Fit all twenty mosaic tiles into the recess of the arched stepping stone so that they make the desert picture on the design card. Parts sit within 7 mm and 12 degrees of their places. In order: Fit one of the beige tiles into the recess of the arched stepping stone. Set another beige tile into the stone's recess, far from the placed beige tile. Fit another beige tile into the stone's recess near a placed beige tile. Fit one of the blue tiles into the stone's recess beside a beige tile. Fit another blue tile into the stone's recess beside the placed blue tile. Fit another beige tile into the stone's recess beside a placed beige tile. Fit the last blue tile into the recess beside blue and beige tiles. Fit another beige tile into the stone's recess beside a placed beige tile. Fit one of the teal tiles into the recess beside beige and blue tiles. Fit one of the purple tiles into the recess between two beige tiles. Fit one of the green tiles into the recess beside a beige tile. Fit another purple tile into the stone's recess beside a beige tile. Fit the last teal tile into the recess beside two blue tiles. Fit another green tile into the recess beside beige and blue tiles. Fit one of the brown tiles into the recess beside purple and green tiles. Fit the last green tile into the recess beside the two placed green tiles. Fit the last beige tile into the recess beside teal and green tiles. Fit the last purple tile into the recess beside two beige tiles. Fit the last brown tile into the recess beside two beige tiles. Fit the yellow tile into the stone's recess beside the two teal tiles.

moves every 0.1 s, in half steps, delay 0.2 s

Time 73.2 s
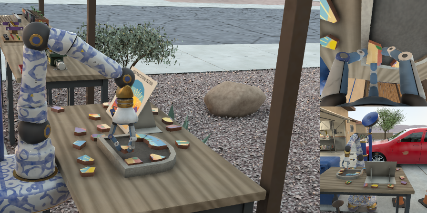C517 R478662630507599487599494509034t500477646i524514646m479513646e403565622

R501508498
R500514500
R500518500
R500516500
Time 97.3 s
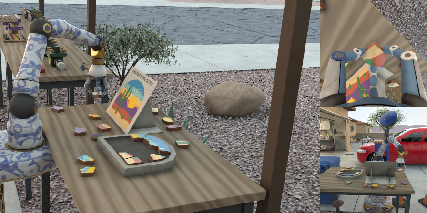C517 R429660789499600501584500554049t500470646i529516646m470517646e376575732

R530498390499496502500
R534500389i477489491
R534500389498496501500
R536498389498496501500
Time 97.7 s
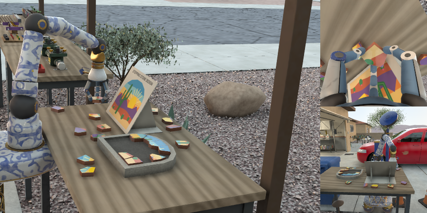C517 R435660764499600501582501557049t500470646i529517646m470517646e377569717

R536498389498496501500
R534498389499496502500
R536498389499496502500
R537498391498496501500
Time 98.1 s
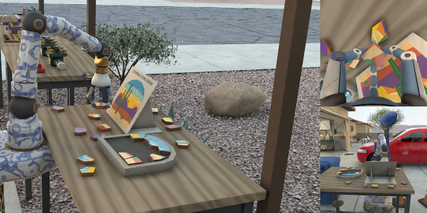C517 R442660743498600501581501559049t500470646i529517646m470517646e378566705

R536498389496496501500
R536498389498496501500
R536500389498496501500
R535498391
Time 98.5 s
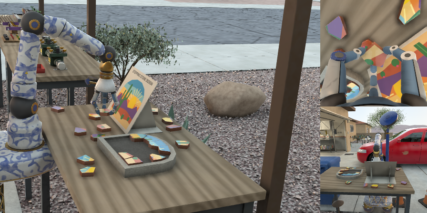C517 R450660717497600501579502562049t500470646i529517646m470517646e379566699

R533498394498498501500e523504523
R534498396498496501500e532508533
R535498399e541512530
R533498402498498501500
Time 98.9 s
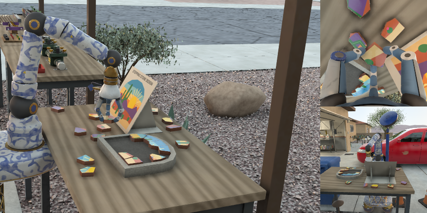C517 R456659698496600500577503563049t500470646i529517646m470517646e383566703

R532498404498498501500
R531500409498496501500
R529500409498496501500
R527500410
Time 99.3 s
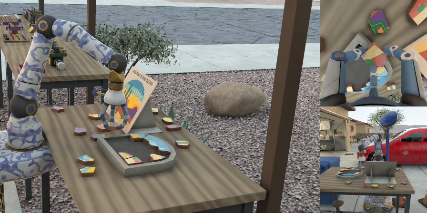C517 R463659677495600500576504565049t500470646i529517646m470517646e395570706

R527498410498498501500
R529498409498496501500
R528500414e560530477
R526504420499498498500e555530475
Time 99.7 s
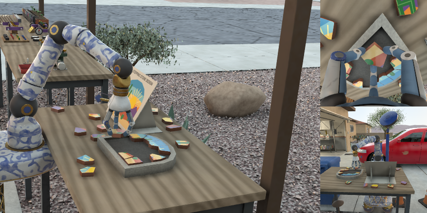C517 R469659658495600499574505567049t500470646i529517646m470517646e408575703

R518508437499498498500
R513514455
R506512478
R504508493498500501500
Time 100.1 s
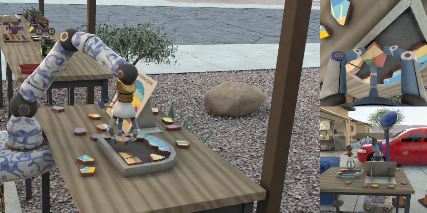C517 R474661645495600499573504568049t500470646i529517646m470517646e417581698

hold
hold
R498500501i477490491m523488491
hold
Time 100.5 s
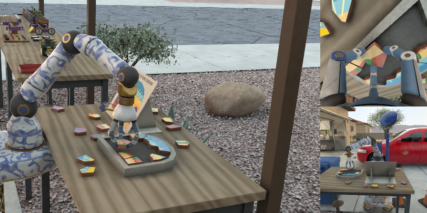C517 R474662644495600499573505568049t500470646i529517646m470517646e419581698

hold
hold
R504502499499500498500
R506506500
R504508501
